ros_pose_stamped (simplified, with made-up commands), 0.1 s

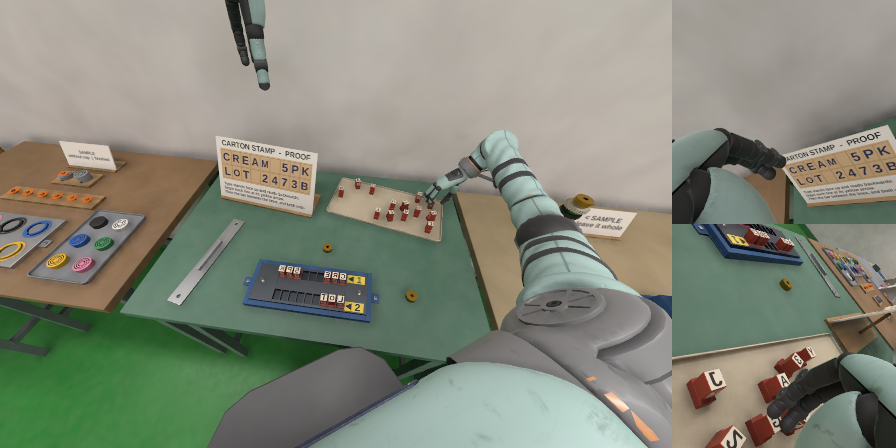R 437 -534 78, 0 0 -100, 30 95 0, 26, tips 13 21 104, 20 59 105, 5 59 106. L 461 -73 471, 0 0 -100, -100 0 0, 81, tips 13 10 103, 20 -89 104, 5 -89 105. Base. Head -23 47. Camera 103 -34 571, 58 -26 -77, -39 -92 3
right_pose: {position: {x: 0.4365, y: -0.5344, z: 0.0775}, orientation: {x: -0.151, y: -0.989, z: 0.000, w: 0.001}}
right_gripper: {position: 0.0259}
right_thumb: {thumb_x: 0.0125, thumb_y: 0.0205, thumb_z: 0.1042}
right_index: {index_x: 0.0197, index_y: 0.0587, index_z: 0.1051}
right_middle: {middle_x: 0.0049, middle_y: 0.0593, middle_z: 0.1058}
left_pose: {position: {x: 0.4614, y: -0.0733, z: 0.4709}, orientation: {x: -0.707, y: 0.707, z: -0.001, w: 0.002}}
left_gripper: {position: 0.0806}
left_thumb: {thumb_x: 0.0127, thumb_y: 0.0104, thumb_z: 0.1033}
left_index: {index_x: 0.0199, index_y: -0.0889, index_z: 0.1043}
left_middle: {middle_x: 0.0053, middle_y: -0.0895, middle_z: 0.1053}
base: {forward: 0.0000, left: 0.0000, turn_left: 0.000}
head: {pan: -0.399, tilt: 0.816}

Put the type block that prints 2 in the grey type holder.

right_pose: {position: {x: 0.4359, y: -0.5338, z: 0.0745}, orientation: {x: -0.150, y: -0.989, z: 0.001, w: 0.002}}
right_gripper: {position: 0.0256}
right_thumb: {thumb_x: 0.0118, thumb_y: 0.0210, thumb_z: 0.1042}
right_index: {index_x: 0.0197, index_y: 0.0585, index_z: 0.1050}
right_middle: {middle_x: 0.0049, middle_y: 0.0590, middle_z: 0.1058}
left_pose: {position: {x: 0.4620, y: -0.0734, z: 0.4705}, orientation: {x: -0.707, y: 0.707, z: -0.001, w: 0.002}}
left_index: {index_x: 0.0200, index_y: -0.0890, index_z: 0.1043}
left_middle: {middle_x: 0.0054, middle_y: -0.0895, middle_z: 0.1053}
base: {forward: 0.0001, left: 0.0000, turn_left: 0.000}
